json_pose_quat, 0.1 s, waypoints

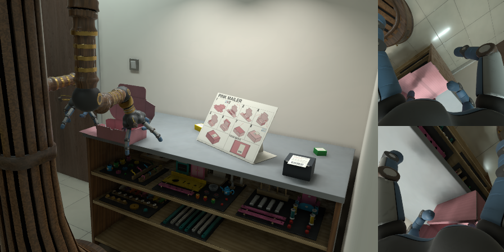R 542 -144 847, 35 -20 -91, 5 98 -19, 195, tips 0 -117 175, 140 0 160, 0 142 160, -34 0 124. L 499 313 867, -5 19 -98, -22 96 20, 175, tips 0 56 177, 141 0 160, -1 -139 161, -33 0 132. Base. Camera -819 -1173 1447, 84 46 -29, 49 -87 4
{"right": {"position": [0.542, -0.144, 0.847], "rotation": [0.181, 0.009, 0.978, -0.101], "gripper": 0.195, "thumb": [0.000, -0.117, 0.175], "index": [0.140, 0.000, 0.160], "middle": [0.000, 0.142, 0.160], "ring": [-0.034, 0.000, 0.124]}, "left": {"position": [0.499, 0.313, 0.867], "rotation": [0.014, 0.111, -0.989, -0.099], "gripper": 0.175, "thumb": [0.000, 0.056, 0.177], "index": [0.141, 0.000, 0.160], "middle": [-0.001, -0.139, 0.161], "ring": [-0.033, 0.000, 0.132]}, "base": [0.000, 0.000, 0.000]}

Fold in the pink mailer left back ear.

{"right": {"position": [0.539, -0.146, 0.833], "rotation": [0.170, 0.004, 0.973, -0.157], "index": [0.140, 0.000, 0.161], "middle": [0.003, 0.132, 0.167]}, "left": {"position": [0.548, 0.350, 0.869], "rotation": [0.002, 0.033, -0.994, -0.100], "gripper": 0.176, "thumb": [0.000, 0.057, 0.178], "middle": [-0.001, -0.140, 0.160], "ring": [-0.032, 0.001, 0.132]}, "base": [0.000, 0.000, -0.001]}
